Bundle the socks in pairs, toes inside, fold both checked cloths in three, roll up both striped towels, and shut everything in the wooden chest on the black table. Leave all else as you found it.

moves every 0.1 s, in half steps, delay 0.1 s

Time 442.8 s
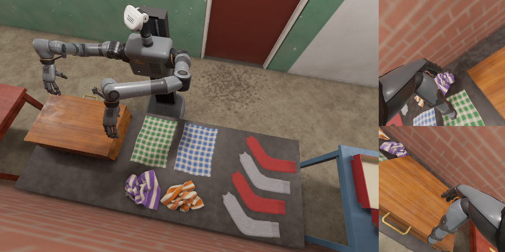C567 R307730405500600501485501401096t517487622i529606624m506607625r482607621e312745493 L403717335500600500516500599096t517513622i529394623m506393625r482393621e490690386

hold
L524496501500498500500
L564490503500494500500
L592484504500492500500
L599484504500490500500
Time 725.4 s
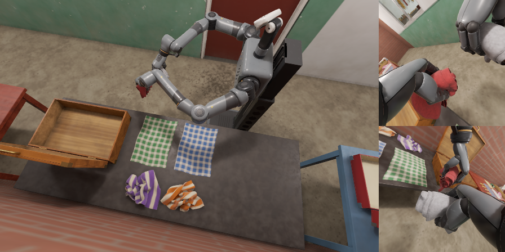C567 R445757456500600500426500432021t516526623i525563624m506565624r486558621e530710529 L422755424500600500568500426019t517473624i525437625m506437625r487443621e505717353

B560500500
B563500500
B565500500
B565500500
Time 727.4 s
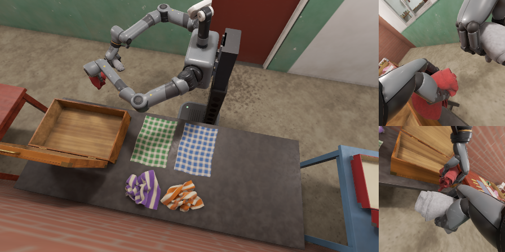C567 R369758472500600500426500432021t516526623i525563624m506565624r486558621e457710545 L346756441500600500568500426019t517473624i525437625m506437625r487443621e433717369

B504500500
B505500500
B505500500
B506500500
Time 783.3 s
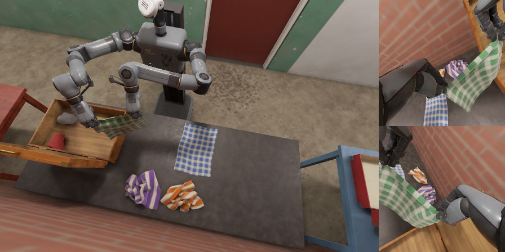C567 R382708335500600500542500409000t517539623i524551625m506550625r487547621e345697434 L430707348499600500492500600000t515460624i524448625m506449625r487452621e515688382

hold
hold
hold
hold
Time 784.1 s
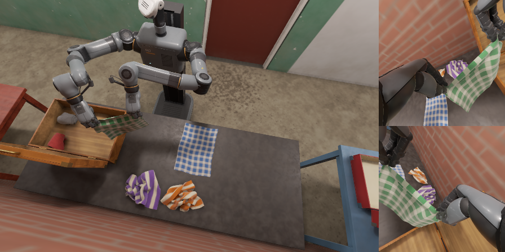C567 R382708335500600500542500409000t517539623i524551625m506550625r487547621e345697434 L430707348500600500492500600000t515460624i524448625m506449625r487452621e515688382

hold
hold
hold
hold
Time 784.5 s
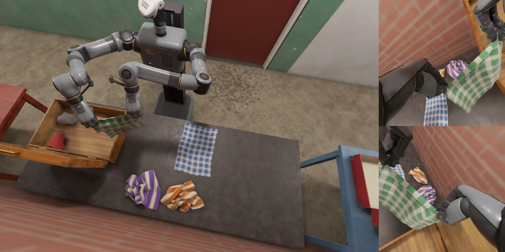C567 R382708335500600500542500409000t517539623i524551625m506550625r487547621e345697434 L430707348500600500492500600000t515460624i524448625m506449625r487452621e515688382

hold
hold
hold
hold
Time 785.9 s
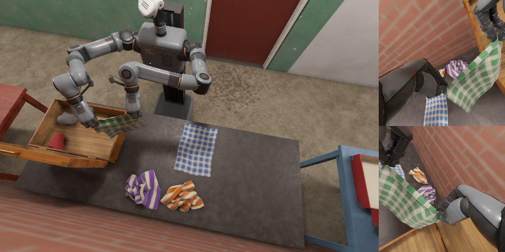C567 R382708335500600500541500409000t517539623i524551625m506550625r487547621e344697434 L430707348500600500492500600000t515460624i524448625m506449625r487452621e515688381

R497502498 L498502499 B518499460
R491504495 B524499446
R488504498 L490504497 B529498437
B532498431
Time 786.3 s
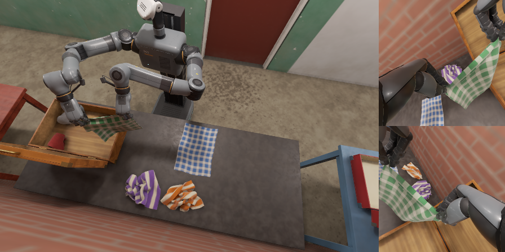C567 R362708338500600500530500405000t517539624i524551625m506550625r487547621e335697442 L411707345499600500504500600000t515460624i524448625m506449625r487452621e496689365

B533498428
R499500502 B532498431
B530498437
Li498527486 B526498445
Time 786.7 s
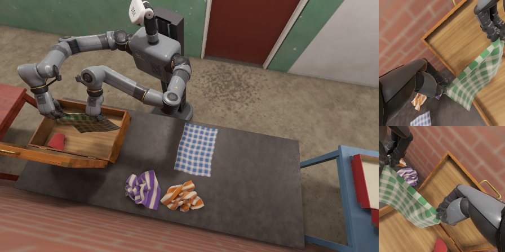C567 R328709349500600500509500400000t517539624i524551625m506550625r487547621e324697456 L378707345499600500525500597000t515460624i524448625m506449625r487452621e466688347

R502498501 B519499459
L506496502 B512499474
R507494501 L510496500 B505500491
R510494497
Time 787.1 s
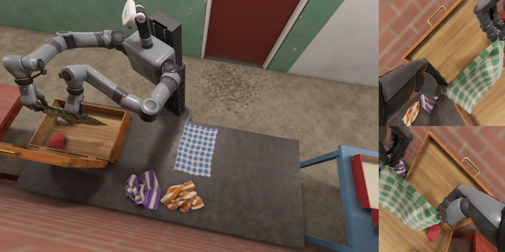C567 R311709358500600500498500400000t517539624i524551625m506550625r487547621e321697463 L360707348500600500536500593000t514460624i524448625m506449625r487452621e452688342

R507498498
hold
hold
L499500502
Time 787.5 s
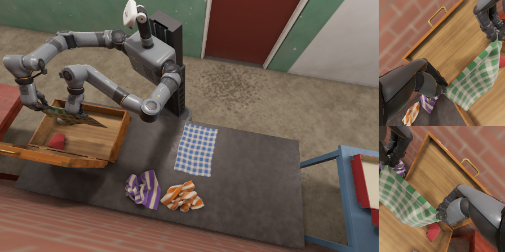C567 R313708357500600500499500400000t517539624i524551625m506550625r487547621e321697462 L361707348499600500535500594000t514460624i524448625m506449625r487452621e453689342

hold
hold
hold
hold
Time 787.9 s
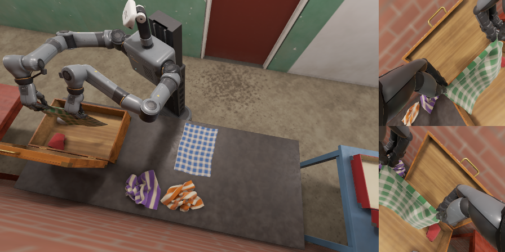C567 R313708357500600500499500400000t517539624i524551625m506550625r487547621e321697462 L361707348499600500535500594000t514460624i524448625m506449625r487452621e453689342

hold
R500500500 L500500500
hold
hold
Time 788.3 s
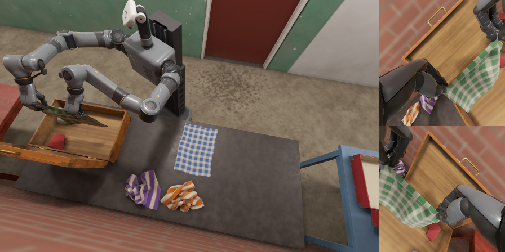C567 R312709357500600500498500400000t517539624i524551625m506550625r487547621e321697462 L361707348500600500535500594000t514460624i524448625m506449625r487452621e453689342

hold
hold
hold
hold
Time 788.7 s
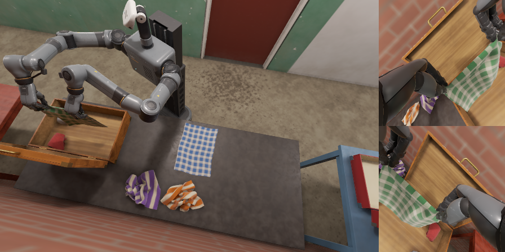C567 R313709357500600500498500400000t517539624i524551625m506550625r487547621e321697462 L361707348500600500535500594000t514460624i524448625m506449625r487452621e453689342

hold
hold
hold
hold
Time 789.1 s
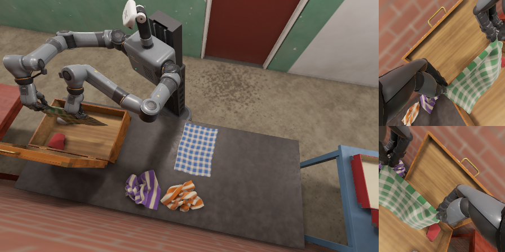C567 R313709357500600500498500400000t517539624i524551625m506550625r487547621e321697462 L361707348499600500535500594000t514460624i524448625m506449625r487452621e453689342

hold
hold
hold
hold
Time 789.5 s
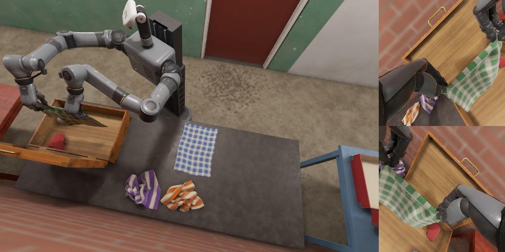C567 R313709357500600500498500400000t517539624i524551625m506550625r487547621e321697462 L361707348500600500535500594000t514460624i524448625m506449625r487452621e453689342

hold
hold
R498522496 L500522497e510498497
R496546492 L499546492e518500494
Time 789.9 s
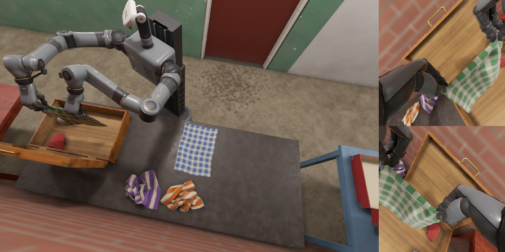C567 R313709357500600500498500400000t517539624i524551625m506550625r487547621e321697462 L361707348499600500535500594000t514460624i524448625m506449625r487452621e453688342

R496558489 L497558488e513508493
R497558488 L497558488e509520492
R496558489 L499558489e509524492
R496556489 L499558489
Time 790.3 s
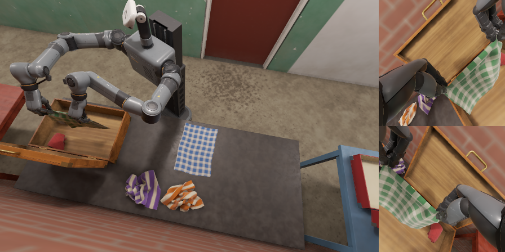C567 R312721354500600500499500400000t517539624i524551625m506550625r487547621e320702463 L360719345500600500535500594000t514460624i524448625m506449625r487452621e455692340

R496554489 L499558492
R496554489 L500558490
R496556489 L499558489
R497554490 L499556489
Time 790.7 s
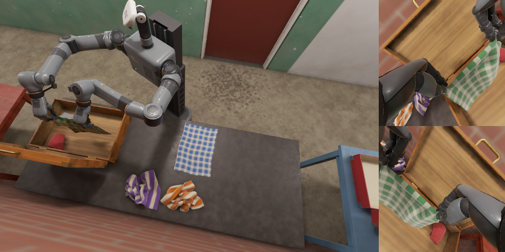C567 R311733352500600500499500400000t517539624i524551625m506550625r487547621e320708462 L360732343500600500535500594000t514460624i524448625m506449625r487452621e456697339

R498544499 L500546497
R499530507 L501532506
R500520510 L504524511
R501520511 L504522511e500502500
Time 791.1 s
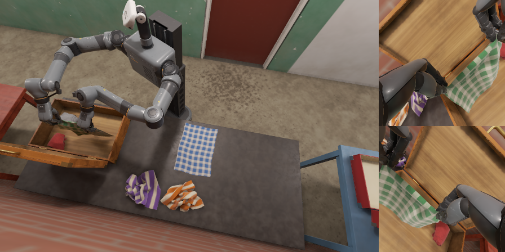C567 R311742352500600500499500400000t517539624i524551625m506550625r487547621e320711464 L360740343500600500535500594000t514460624i524448625m506449625r487452621e457701338

R501522511 L503524510
R500522510 L503524510
R502520517 L505522517
R504516524 L507518523
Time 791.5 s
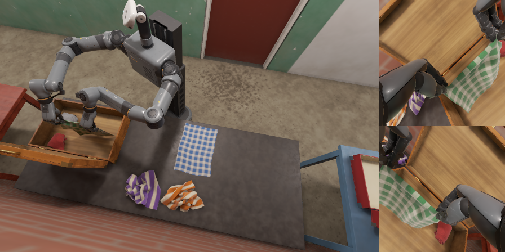C567 R312747354500600500499500400000t517539624i524551625m506550625r487547621e320713467 L360745345499600500535500594000t514460624i524448625m506449625r487452621e456702338

R505514529 L508518529
R505514529 L506516528
R503514528 L506516528
R504516527 L506518528
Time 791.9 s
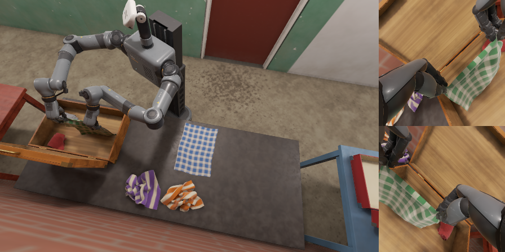C567 R313750360500600500499500400000t517539624i524551625m506550625r487547621e319713473 L361749351499600500535500594000t514460624i524448625m506449625r487452621e455704339

R503516528e499492530 L506518528
R503514528 L506516528
R505514529 L507516526
R506516528 L507518526
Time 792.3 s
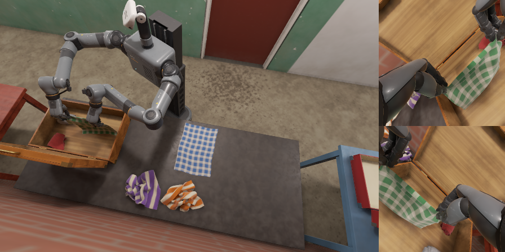C567 R314754366500600500499500400000t517539624i524551625m506550625r487547621e319712480 L362752357499600500535500594000t514460624i524448625m506449625r487452621e454707339

R503516528 L506518528
R503516528 L506516528
R503516525 L506518525e488502503
R504520524 L504522524
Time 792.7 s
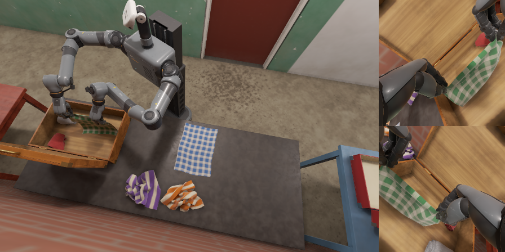C567 R315758371500600500499500400000t517539624i524551625m506550625r487547621e320712486 L363756363499600500535500594000t514460624i524448625m506449625r487452621e452708340

R503522522 L505524522
R503524522 L505524522
R503524525 L505524522
R504522524 L507524523
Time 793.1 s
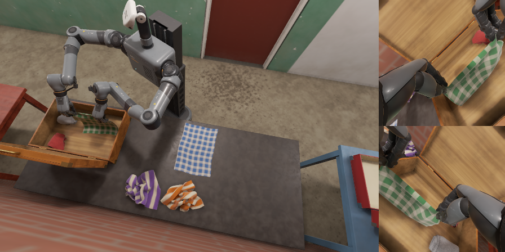C567 R316763376500600500499500400000t517539624i524551625m506550625r487547621e320712490 L364761367499600500535500594000t514460624i524448625m506449625r487452621e450711341

R503522522 L507524523
R503522522 L505524522
R501524524 L505522522
R503524522 L505524522
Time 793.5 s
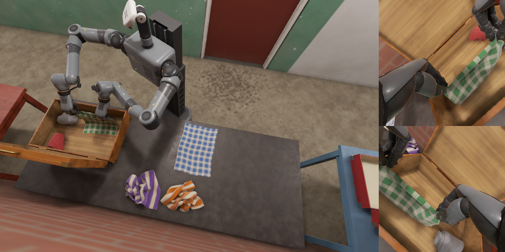C567 R317768381500600500499500400000t517539624i524551625m506550625r487547621e321712495 L365767372499600500535500594000t514460624i524448625m506449625r487452621e448714342

R504524524 L505524522
R503522525 L505524522
R503522522 L507524523e485506509
R503524522 L507524523
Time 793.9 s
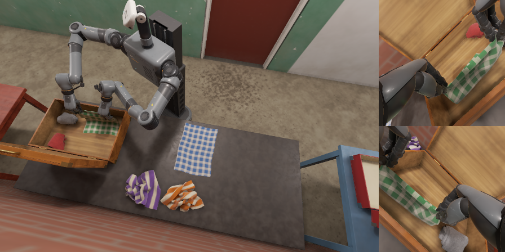C567 R318773386500600500499500400000t517539624i524551625m506550625r487547621e322712499 L366772377499600500535500594000t514460624i524448625m506449625r487452621e446716343

R503522522 L504524524
R501522524 L505524522
R501522524 L505524522
R503522522 L507522521
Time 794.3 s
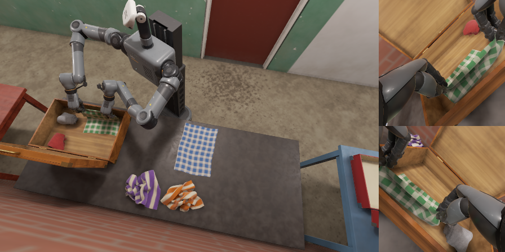C567 R318778391500600500499500400000t517539624i524551625m506550625r487547621e324711503 L367777382499600500535500594000t514460624i524448625m506449625r487452621e443719345

R502514514 L506514512
hold
hold
hold
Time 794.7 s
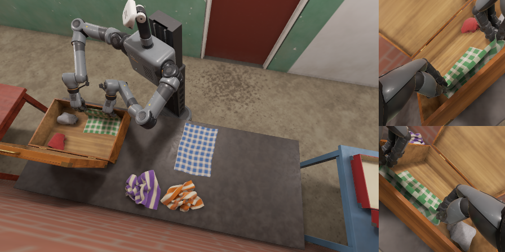C567 R319781394500600500499500400000t517539624i524551625m506550625r487547621e324711504 L368779385499600500535500594000t514460624i524448625m506449625r487452621e443720345

L500500500
hold
hold
hold
